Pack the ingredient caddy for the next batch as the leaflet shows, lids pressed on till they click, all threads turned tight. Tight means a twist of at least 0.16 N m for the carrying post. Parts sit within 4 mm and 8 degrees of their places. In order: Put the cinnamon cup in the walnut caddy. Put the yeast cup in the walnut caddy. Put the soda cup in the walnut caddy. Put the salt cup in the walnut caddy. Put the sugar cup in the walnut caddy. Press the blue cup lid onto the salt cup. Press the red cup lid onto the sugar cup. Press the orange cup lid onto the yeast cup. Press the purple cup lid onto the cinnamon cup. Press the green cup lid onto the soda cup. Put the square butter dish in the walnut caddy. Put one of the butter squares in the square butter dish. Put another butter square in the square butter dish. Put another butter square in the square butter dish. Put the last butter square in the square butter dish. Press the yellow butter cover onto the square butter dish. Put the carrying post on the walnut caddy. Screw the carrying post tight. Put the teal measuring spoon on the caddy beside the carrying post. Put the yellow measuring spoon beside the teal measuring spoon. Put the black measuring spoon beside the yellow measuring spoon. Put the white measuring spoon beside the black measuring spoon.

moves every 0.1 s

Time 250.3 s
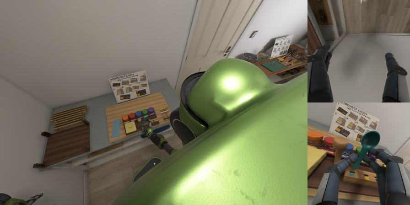C555 R483728355471510595584456531016t500489644i512529647m488515651e551653258 L344697207486599502525505403126t500575645i512426647m488426647e430654207 E455555

R493500498 B497496500
R495500499
hold
hold
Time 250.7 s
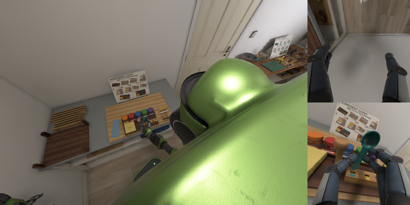C555 R481728354471510595584456531016t500489644i512529647m488515651e552654260 L344697207486599502525505403126t500575645i512426647m488426647e431654207 E455555

hold
hold
hold
hold
hold
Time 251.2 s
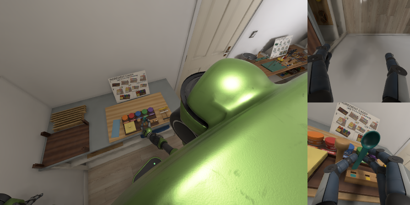C555 R481728354471510595584456531016t500489644i512529647m488515651e552654260 L344697207486599502525505403126t500575645i512426647m488426647e431654207 E455555

R502500501 B500501500
R502500503 B499503500
R503499504 B498504500
R503499505 B498505500
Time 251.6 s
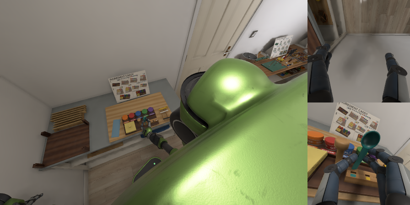C555 R482728355471510595584456531016t500489644i512529647m488515651e551654259 L344697206486599502525505403126t500575645i512426647m488426647e431654207 E455555

R504499506 B498507500
R505499509 B497508500
R506500511 B496509500
R507500512 B496510500
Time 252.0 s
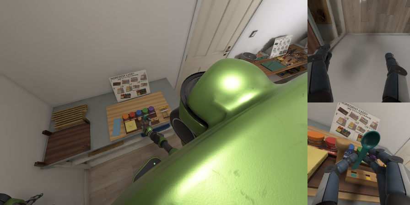C555 R483728358470510595584456531016t500489644i512529647m488515651e549654259 L344697207486599502525505403126t500575645i512426647m488426647e431654207 E455555

R508500513 B496512500
R507499515 B495512500
R507499516 B495513500
R508499517 B495514500
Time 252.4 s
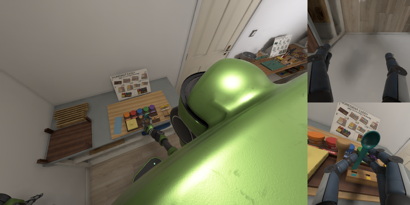C555 R485728363470510595584456531016t500489644i512529647m488515651e545655260 L344697207486599502525505403126t500575645i512426647m488426647e431654207 E455555

R510500518 B495515500
R510500518 B494515500
R510499519 B494516500
R510499519 B494516500
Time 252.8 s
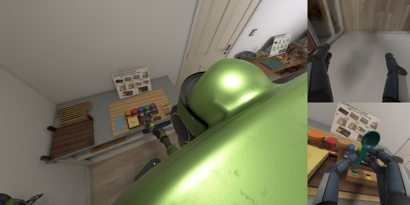C555 R488728368470510595584456531016t500489644i512529647m488515651e542655262 L344697207486599502525505403126t500575645i512426647m488426647e431654207 E455555

R510499520 B494516500
R510500521 B494516500
R511500521 B494517500
R510500520 B494516500
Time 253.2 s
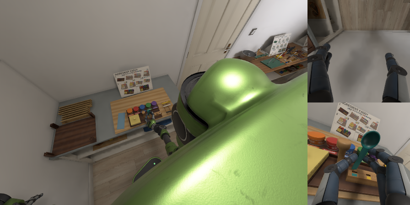C555 R491728375470510595584456531016t500489644i512529647m488515651e538656266 L344697207486599502525505403126t500575645i512426647m488426647e431654207 E455555

R510499520 B494516500
R510500519 B494515500
R510500519 B494515500
R510500518 B495514500
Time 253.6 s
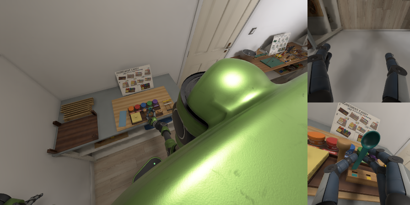C555 R494728382470510595584456531016t500489644i512529647m488515651e537657271 L344697207486599502525505403126t500575645i512426647m488426647e431654207 E455555

R509500517 B495514500
R508499517 B495513500
R507499516 B496512500
R508499514 B496511500
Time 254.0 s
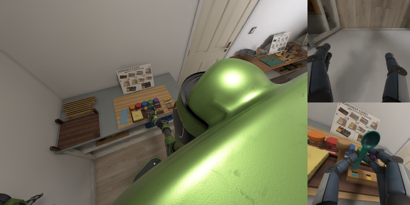C555 R496728387470510595584456531016t500489644i512529647m488515651e535657276 L344697207486599502525505403126t500575645i512426647m488426647e431654207 E455555

R507500512 B496510500
R507500511 B497509500
R506500510 B498507500
R505500508 B498506500
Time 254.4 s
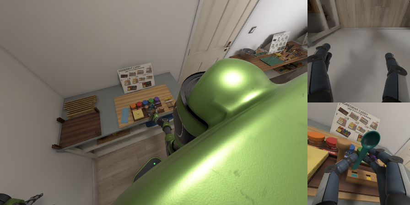C555 R498728391470510595584456531016t500489644i512529647m488515651e535658279 L344697207486599502525506403126t500575645i512426647m488426647e431654208 E455555

R504500507 B498505500
R503499505 B499504500
R502499503
hold
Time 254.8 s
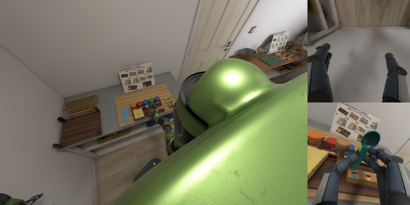C555 R499728393470510595584456531016t500489644i512529647m488515651e535658281 L344697207486599502525505403126t500575645i512426647m488426647e431654207 E455555

hold
hold
R502500500
hold
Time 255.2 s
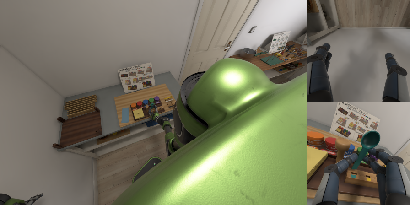C555 R499728393471510595584456531016t500489644i512529647m488515651e535658281 L344697206486599502525505403126t500575645i512426647m488426647e431654207 E455555

hold
hold
R501499499500502500500
R501499499499504499500
R500499499498508499500
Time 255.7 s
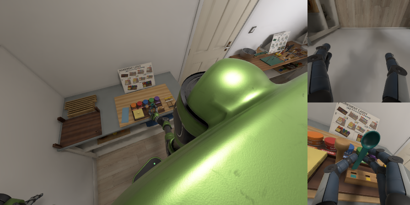C555 R499728393472511595585456530016t500489644i512529647m488515651e535658280 L344697206486599502525505403126t500575645i512426647m488426647e431654207 E455555

R500498499497512498500
R500498498497515498500
R501498497497515497500
R501499497497513498500
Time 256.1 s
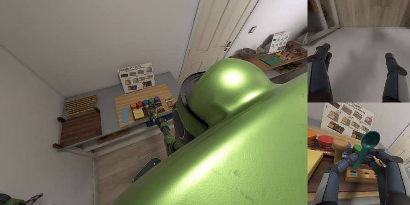C555 R499728393486514598587455519016t500489644i512529647m488515651e536657276 L344697207486599502525505403126t500575645i512426647m488426647e431654207 E455555

R501498499498510498500
R501500499
hold
hold
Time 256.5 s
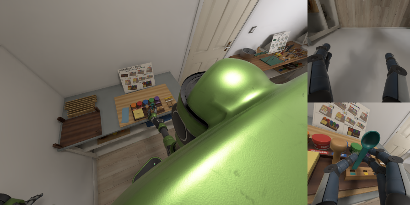C555 R499728393495516599588453512016t500489644i512529647m488515651e537657274 L344697207486599502525505403126t500575645i512426647m488426647e431654207 E455555

hold
hold
R500503499
R500505499500501500500
R500506500
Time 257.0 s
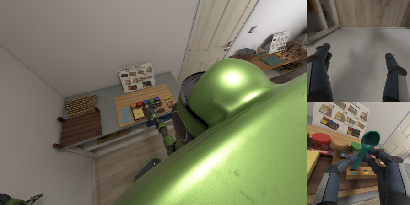C555 R499729392496516599588453512016t500489644i512529647m488515651e536657275 L344697207486599502525505403126t500575645i512426647m488426647e431654207 E455555

R501505500
R501504500
R501504499
R501503499
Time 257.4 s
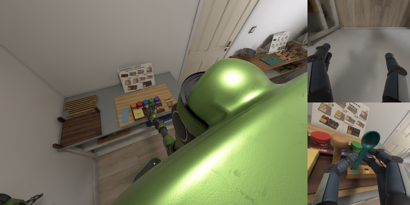C555 R499730392496516599588453511016t500489644i512529647m488515651e536657276 L344697207486599502525505403126t500575645i512426647m488426647e431654207 E455555

R501503499
hold
hold
hold
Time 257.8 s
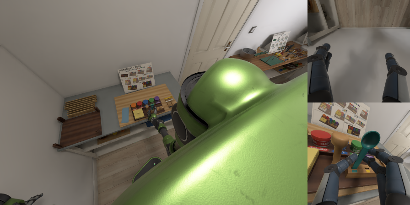C555 R499731392496516599588453511016t500489644i512529647m488515651e536657277 L344697207486599502525505403126t500575645i512426647m488426647e431654207 E455555

hold
R501503500
R501508500
R501512500
R501515500
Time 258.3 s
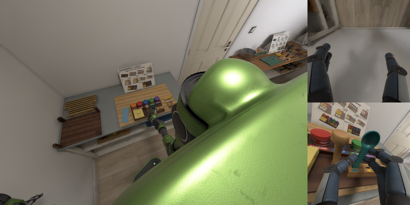C555 R499733393496516599588453511016t500489644i512529647m488515651e535658279 L344697207486599502525505403126t500575645i512426647m488426647e431654207 E455555

R501515500
R500514500
hold
hold
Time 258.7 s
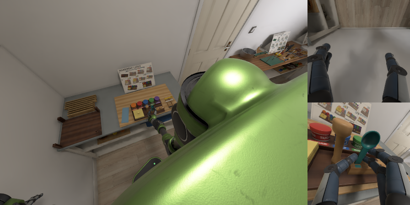C555 R499738392496516599588453511016t500489644i512529647m488515651e534657283 L344697206486599502525505403126t500575645i512426647m488426647e431654207 E455555

R501501499
hold
hold
hold
Rt500491500i500502500m500507499
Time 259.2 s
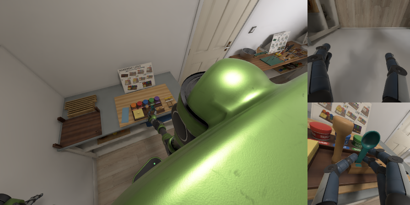C555 R499738392496516599588453511016t500489644i512529647m488515651e534657283 L344697207486599502525505403126t500575645i512426647m488426647e431654207 E455555

Rt500489499
Rt500490499m500507499
Rt500497500m500505498
Rt500502502m500500498
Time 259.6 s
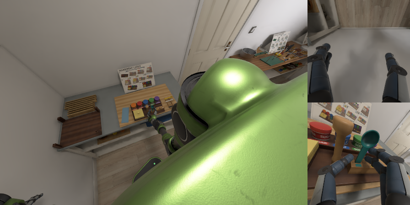C555 R499738392496516599588453511031t500479644i512531647m488522649e534657283 L344697206486599502525505403126t500575645i512426647m488426647e431654207 E455555

Rt500504502m500496497
hold
hold
hold
